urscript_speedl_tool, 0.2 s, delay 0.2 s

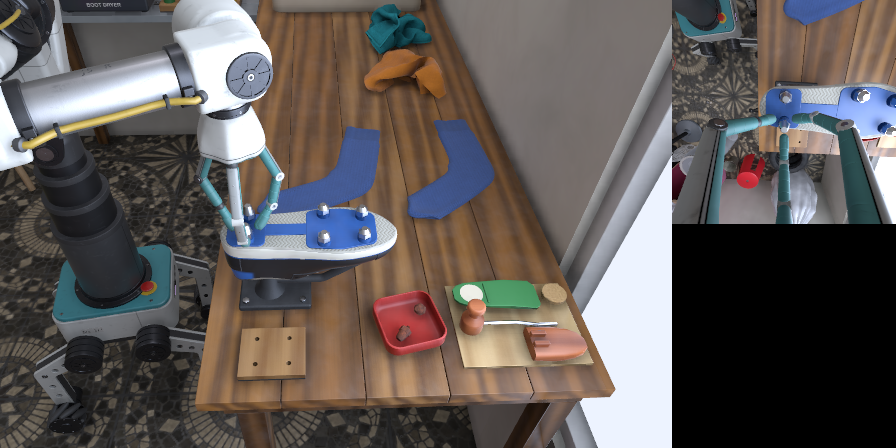R -125 536 542, 0 100 0, 91 0 -41, 29, tips 0 -21 199, 18 10 200, -18 11 199. Base. Camera 710, 1 70 72, 100 -1 0

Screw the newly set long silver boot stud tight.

speedl(in_tool([0.000, 0.000, 0.000, 0.00, 0.01, 0.22]), a=5)
rq_move(235)
set_thumb([0.000, 0.015, 0.000])
set_index([-0.013, -0.006, 0.000])
set_middle([0.017, -0.009, 0.000])
set_base([0.000, 0.000, 0.00])
